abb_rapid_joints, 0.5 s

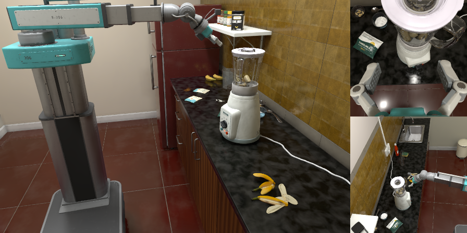R joints -76 80 109 10 -45 163, 221 789 475, 5 72 -70, 100 -4 3, 70. Torso joints 951. Camera 1307 373 660, -89 17 -42, 20 98 -3
MoveAbsJ [-76.0,79.5,109.3,10.2,-44.9,163.3], vmax, fine, tool0;
g_MoveTo 69.8;
Set_torso [950.6];

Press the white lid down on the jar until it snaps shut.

MoveAbsJ [-76.0,73.7,103.4,10.3,-45.1,163.2], vmax, fine, tool0;
